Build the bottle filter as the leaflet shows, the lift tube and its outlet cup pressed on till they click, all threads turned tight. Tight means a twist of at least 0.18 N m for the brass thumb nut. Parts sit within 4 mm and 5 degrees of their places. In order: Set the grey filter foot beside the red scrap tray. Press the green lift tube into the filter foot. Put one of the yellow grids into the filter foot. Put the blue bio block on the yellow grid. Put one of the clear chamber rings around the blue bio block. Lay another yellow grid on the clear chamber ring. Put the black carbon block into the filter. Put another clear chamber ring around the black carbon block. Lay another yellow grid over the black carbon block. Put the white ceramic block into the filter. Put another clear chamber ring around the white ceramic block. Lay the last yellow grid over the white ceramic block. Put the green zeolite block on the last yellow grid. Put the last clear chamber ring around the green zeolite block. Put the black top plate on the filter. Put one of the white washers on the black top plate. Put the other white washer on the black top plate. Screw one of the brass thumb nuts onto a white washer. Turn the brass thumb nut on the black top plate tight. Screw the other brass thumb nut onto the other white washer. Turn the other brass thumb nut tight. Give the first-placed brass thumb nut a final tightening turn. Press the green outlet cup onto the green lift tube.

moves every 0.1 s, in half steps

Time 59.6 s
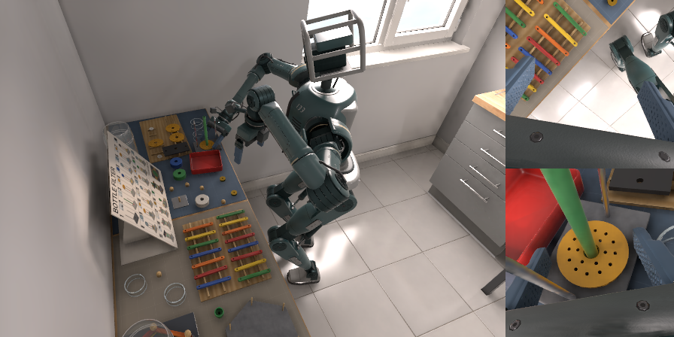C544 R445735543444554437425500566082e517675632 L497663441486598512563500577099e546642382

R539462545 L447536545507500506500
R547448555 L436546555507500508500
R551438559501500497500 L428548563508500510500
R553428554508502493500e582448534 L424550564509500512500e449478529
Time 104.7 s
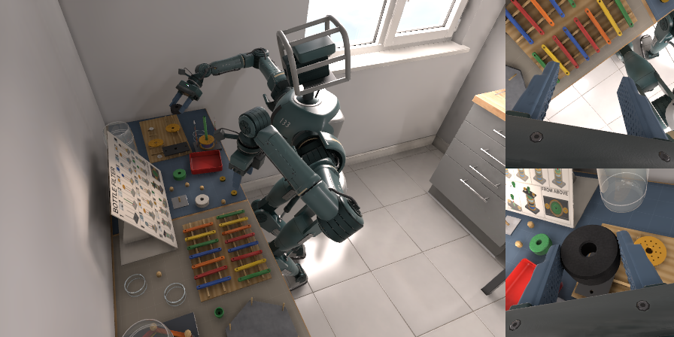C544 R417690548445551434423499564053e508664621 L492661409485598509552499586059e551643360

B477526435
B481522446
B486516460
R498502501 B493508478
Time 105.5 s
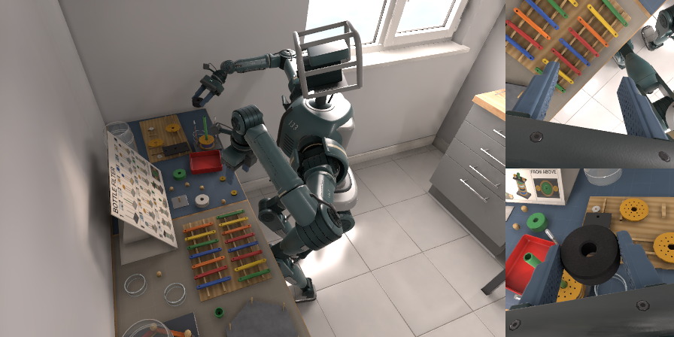C544 R435690561436551443433499574053e541664618 L489661413487598512564500577059e538643355

hold
hold
R499500496
R500500494
hold
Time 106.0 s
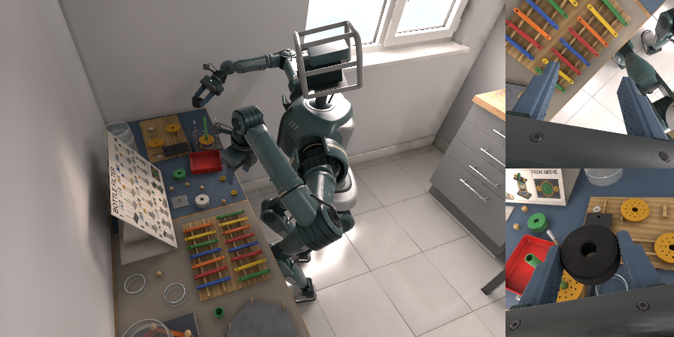C544 R435690560436551443433499574053e541664618 L489661412487598512564500577059e538643355

hold
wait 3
R497500499
hold
hold
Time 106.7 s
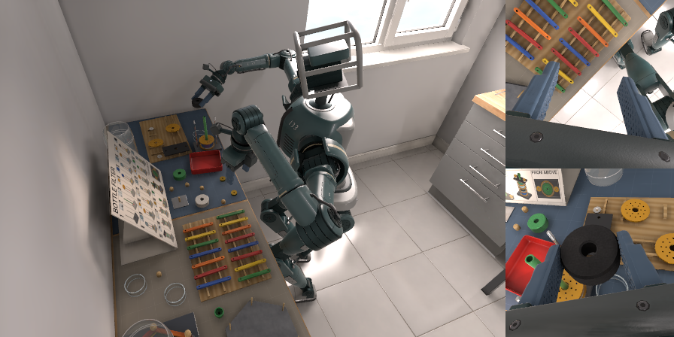C544 R435690560436551443433499574053e541664618 L489661412487598512564500577059e538643355

hold
R505500491
R511500479500498500500
R521502460
R527504442
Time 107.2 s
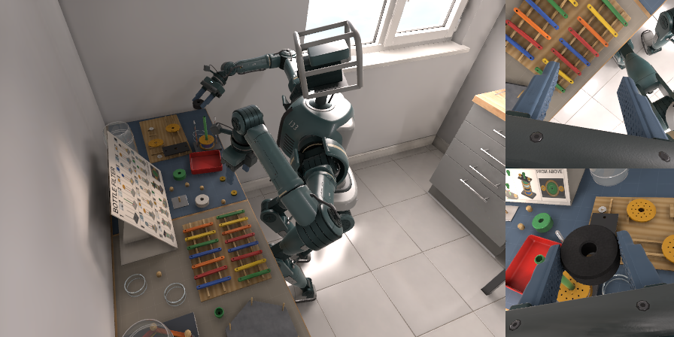C544 R437690556436551442433499574053e541664618 L489661413487598512564500577059e538643355

R530506434
R531506436
R524504452
R516504470
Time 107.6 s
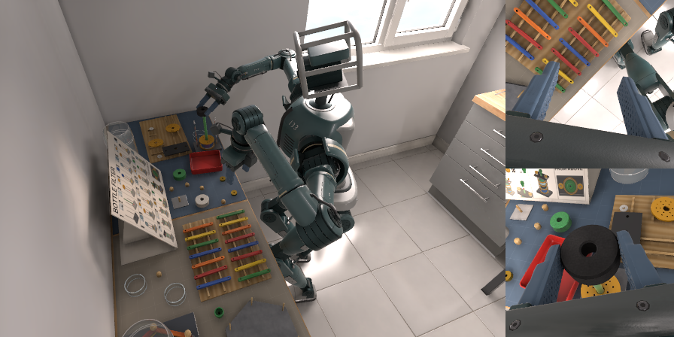C544 R443691543436551442433499574053e540664618 L489661412487598512564500577059e538643355

R508508486
R502514495
R500518500
R500522500
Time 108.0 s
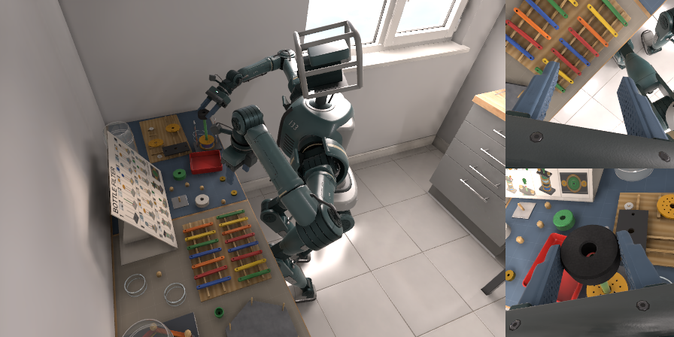C544 R444694541436551442432499574053e540664618 L489661412487598512564500577059e538643355

R501538502
R500556500
R500568500
R500574500
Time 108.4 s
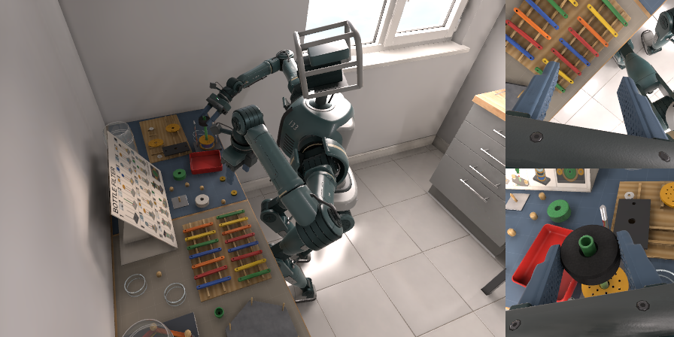C544 R444704541436551442432499574053e539666618 L489661412487598512564500577059e538643355

R501576502
R501574502e480504497
R501566502e480504497
R500554500
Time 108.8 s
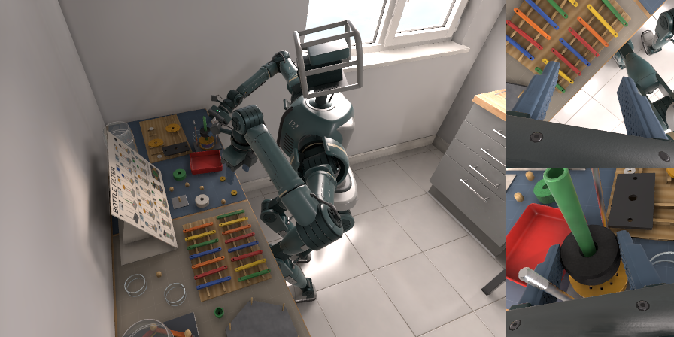C544 R444720542436550442432499574053e535667617 L489661412487598512564500577059e538642355

R500538500
R500524500
R500510500
R500504500
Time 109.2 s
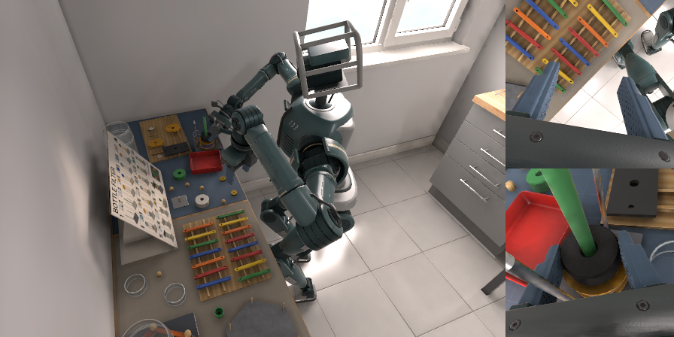C544 R444726541436551442432499574053e533668616 L489661412487598512564500577059e538642355

hold
hold
R500498500500500500512
hold
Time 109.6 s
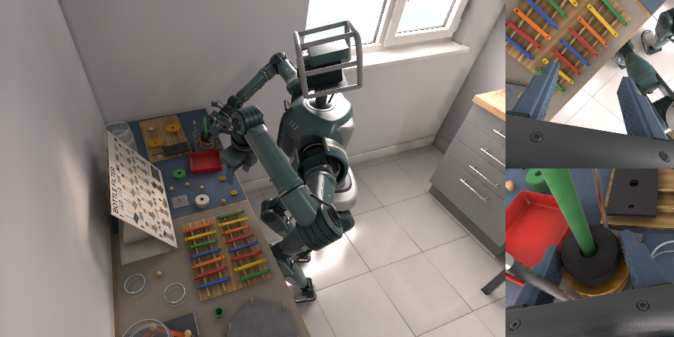C544 R443726541436551442432499574062e533668616 L489661412487598512564500577059e538642355

R500500500
hold
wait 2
R507494508
R518488519
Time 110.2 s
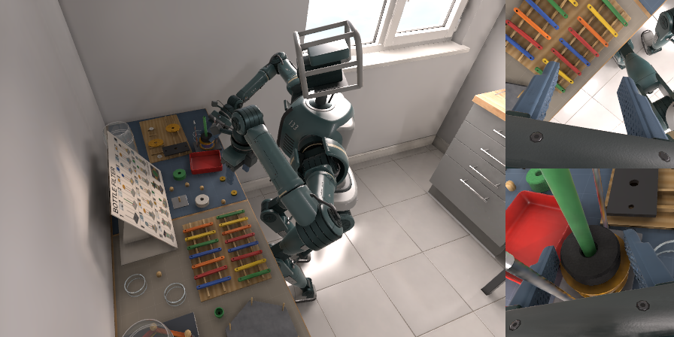C544 R444725542436551442432499574065e534668617 L489661412487598512564500577059e538642355

R532474533
R545462543
R556448549
R566444549500498500517
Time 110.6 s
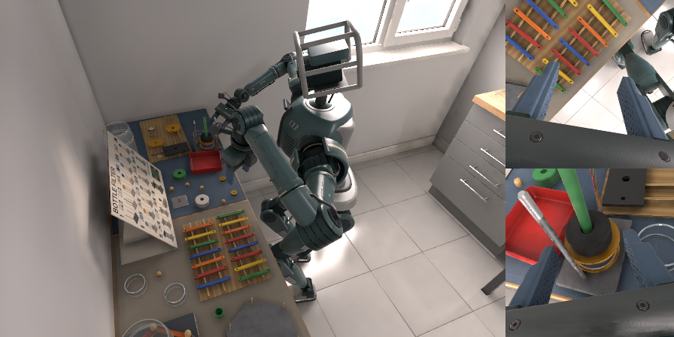C544 R453718551436551442433499574065e550669619 L489661413487598512564499577059e538642355

R581456537500494500500
R588478521500488500500
R566494511500478500500
R534500506500468500500
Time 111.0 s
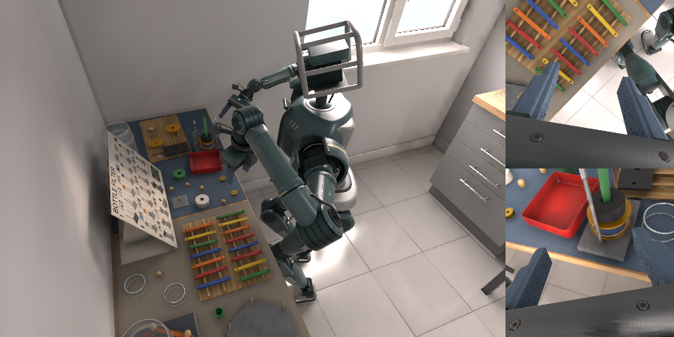C544 R469712556441551437427499568082e571672617 L490661412487598512564499577059e538642355

R498502505500464500500
R472502506500462500500
R455502507500462500500
R445502507500462500500
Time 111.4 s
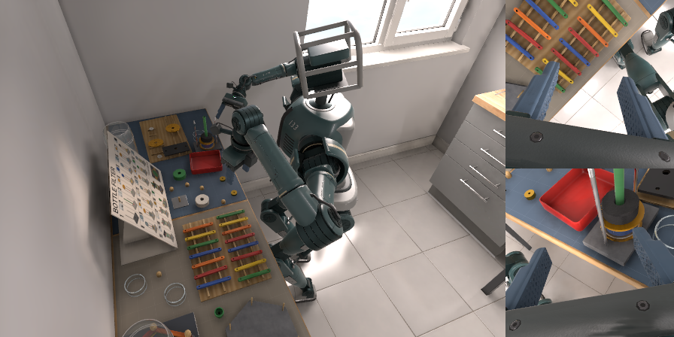C544 R465712558460551424411499546082e559671619 L489661412487598512564500577059e538642355

R435506508500464500500
R424512508500466500500
R412522506500472500500
R403530506500480500500
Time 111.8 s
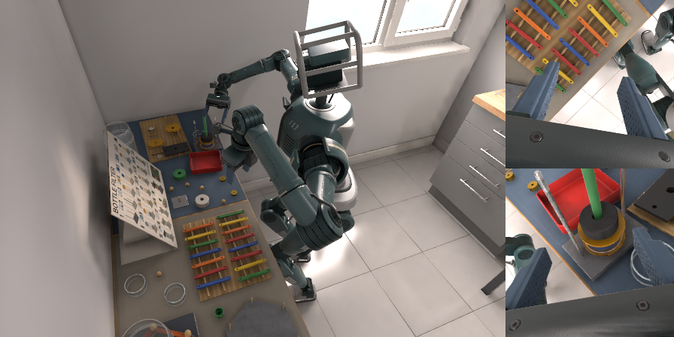C544 R450715559480551416403499523082e532664616 L489661412487598512564500577059e538642355

R409536503502488499500
R421538501502492499500
R449536501
R475530501501500502500
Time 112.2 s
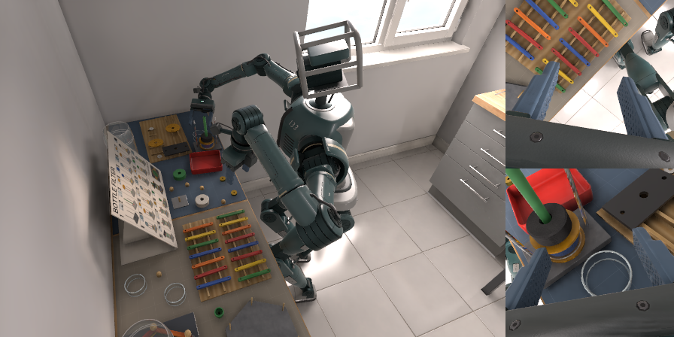C544 R434722559487551415401500515082e511667607 L489661412487598512564500577059e538642355

R493518503
hold
hold
hold
R500508500
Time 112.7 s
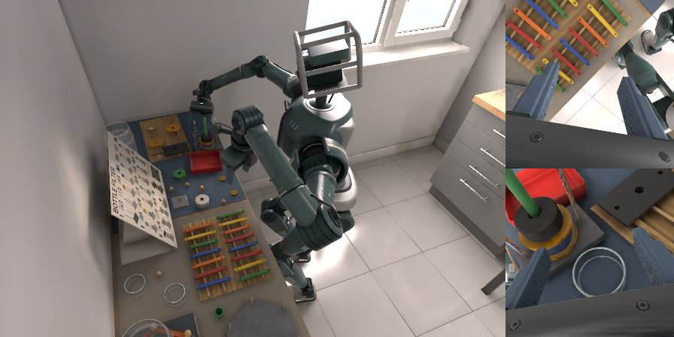C544 R433724559486551415401499516082e510668606 L489661412487598512564500577059e538642355

R500520500
R498536501
R498546501
R500552500
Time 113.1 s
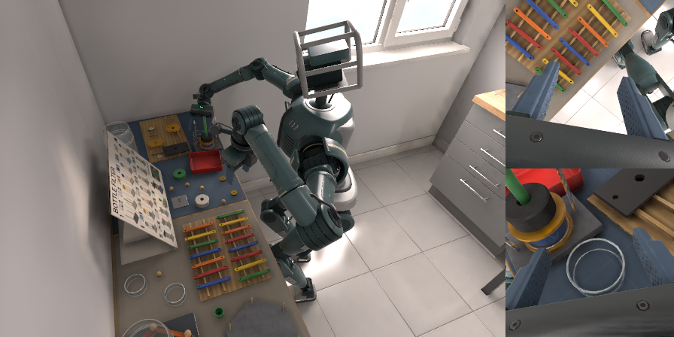C544 R432731560486551415401499516082e509671605 L489661412487598512564500577059e538642355

R500548500
R500538500
R500524500
R500512500
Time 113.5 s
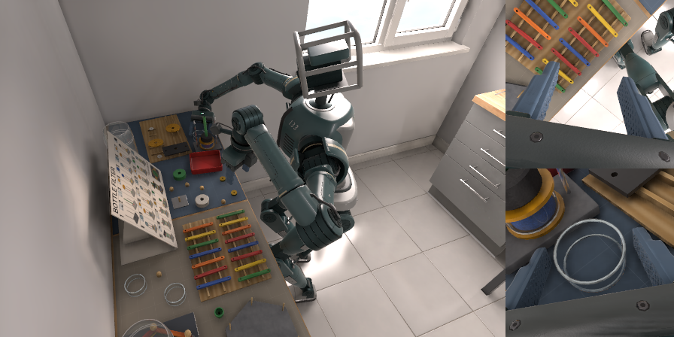C544 R432739559486551415401499516082e507676603 L489661412487598512564500577059e538642355

R500504500500502500500
R500500500
R501500502500500500478
hold
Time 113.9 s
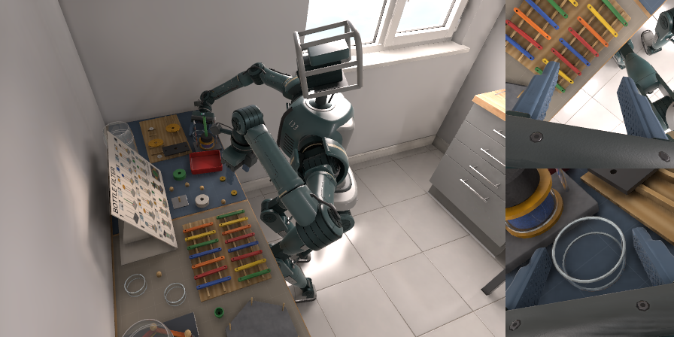C544 R432739560485551415401499517081e507676603 L489661412487598512564500577059e538642355

R500500500
hold
hold
hold
R500500500500500500495
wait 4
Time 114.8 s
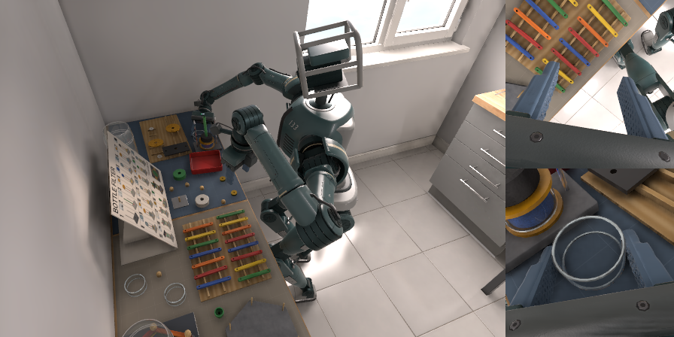C544 R432739560485551415401499516063e507676603 L489661412487598512564500577059e538642355

R500488500e501488502
R500476500500502500500e505480507
R500454500500508500500
R502436499500516500500
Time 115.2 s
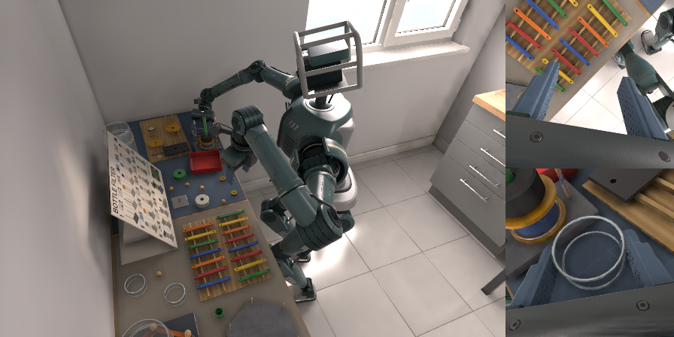C544 R432735560483551416402499519063e509672605 L489661412487598512564499577059e538643355

R502420499500524500500
R504412500500530500500
R504412500500534500500
R504410500500536500500
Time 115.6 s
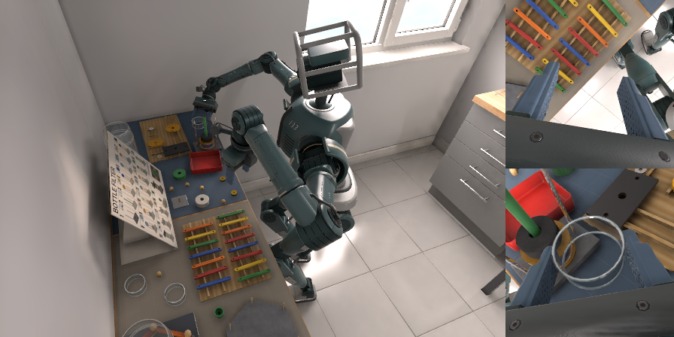C544 R433717560466552421408499539063e522665613 L489661412487598512564500577059e538643355

R504412500500534500500
R504414500500534500500
R504416500498532501500
R505424502498530501500
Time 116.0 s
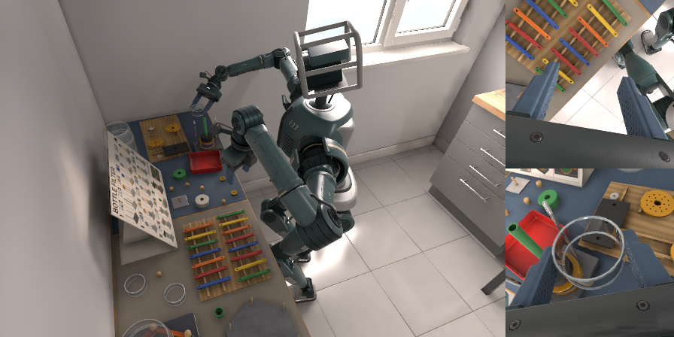C544 R435699560448551432420498560063e535662617 L489661412487598512564500577059e538643355

R503444503499522498500
R501464502499516498500
R500484500
hold
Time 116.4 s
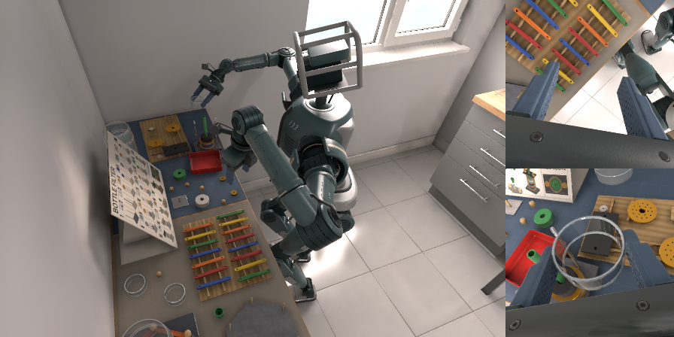C544 R435690560440551438428499569063e540662618 L489661412487598512564500577059e538643355

hold
hold
hold
R503502490
R509502479
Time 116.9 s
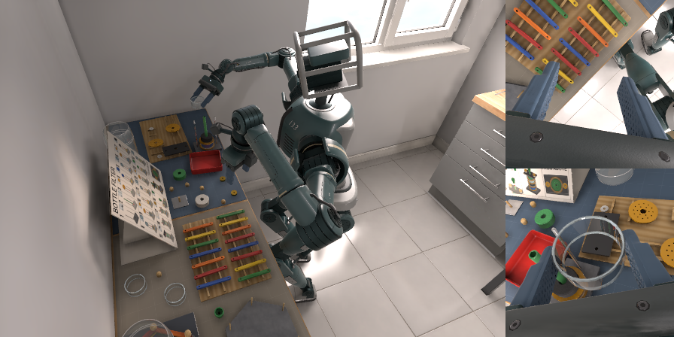C544 R435690559440551438428499569063e540662618 L489661413487598512564500577059e538643355

R521504460
R528506444
R531508436
R531506436
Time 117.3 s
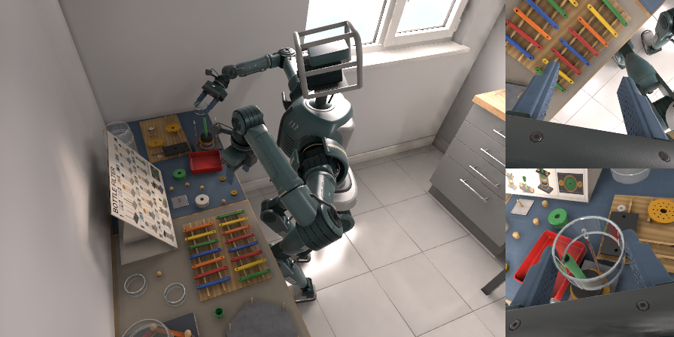C544 R441691547440551438428499569063e540662618 L489661412487598512564500577059e538643355

R524504452
R515504468
R507512484
R502524495
